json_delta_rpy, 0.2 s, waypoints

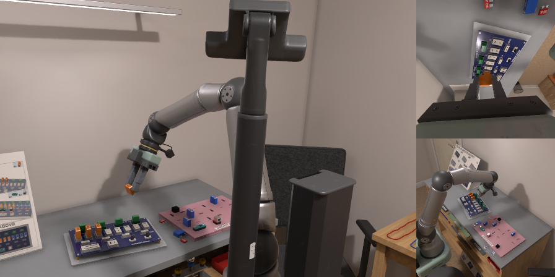R 518 76 156, -4 48 -88, -100 -9 -1, 28. Base. Camera -530 623 625, 75 -61 -25, -62 -78 4

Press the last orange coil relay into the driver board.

{"arm": {"position": {"x": -13.0, "y": 53.4, "z": -33.3}, "rotation": {"roll": 11.0, "pitch": 0.8, "yaw": -11.0}, "grip": 0.00}, "base": {"forward": 0.0, "left": -0.2, "turn_left": 0.0}}
